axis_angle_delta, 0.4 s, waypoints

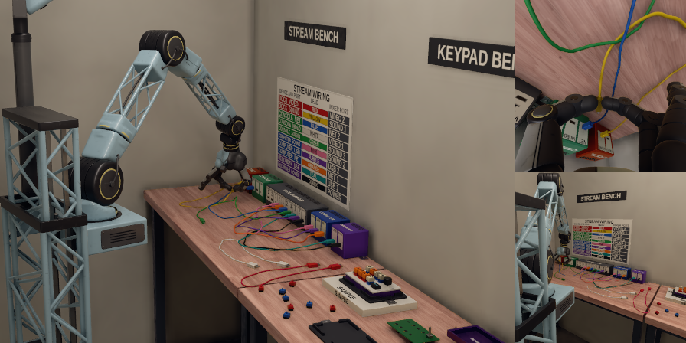R 760 300 59, 18 22 -96, -56 82 8, 4, tips 0 -16 159, 30 115 165, 0 12 161, -30 116 164. Base. Camera -899 -2158 818, 57 79 -23, 81 -58 1

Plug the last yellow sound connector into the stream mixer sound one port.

position: -0.1 -0.1 0.2; rotation: -0.34 0.91 0.23 0.1; gripper: 0.0; thumb: 0.0 0.8 -0.5; index: 0.0 -0.5 0.3; middle: 0.0 -1.3 -0.8; ring: 0.0 -0.5 0.4
base: 0.0 0.0 0.0
